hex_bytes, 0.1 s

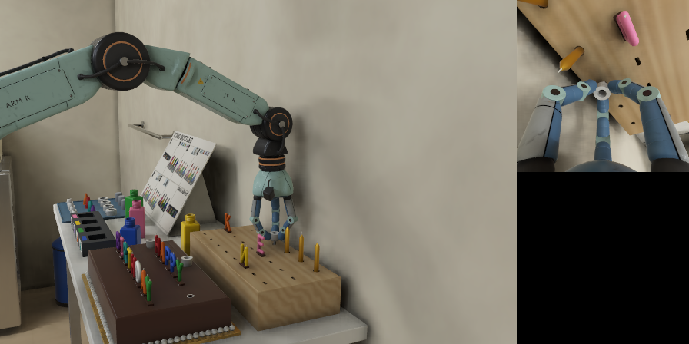R 42 331 1085, 6 100 3, -80 3 61, 17, tips 0 -18 146, 14 8 146, -13 8 146. Base. Camera 433, 0 17 98, 100 -2 0

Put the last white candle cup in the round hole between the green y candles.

7F87FC779800800800FC9800800800800800800800800800800800800
